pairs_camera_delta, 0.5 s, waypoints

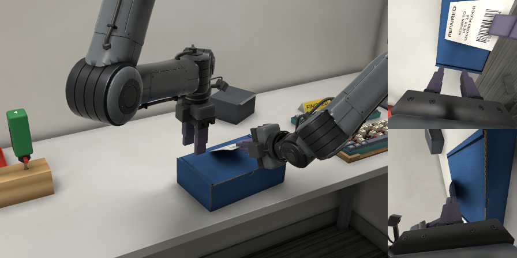R 122 40 1184, -50 1 87, 22 97 12, 0. L 1 37 1171, -3 87 49, 56 43 -71, 40. Base. Camera 1518, 1 -88 -47

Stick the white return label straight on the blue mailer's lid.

R: position x=+6 y=+37 z=+8 rotation rx=-0.2 ry=+0.0 rz=-0.1 grip=+1 | L: position x=+0 y=+0 z=+0 rotation rx=-0.1 ry=-0.1 rz=-0.1 | base forward=+0 left=+0 turn_left=+0.0
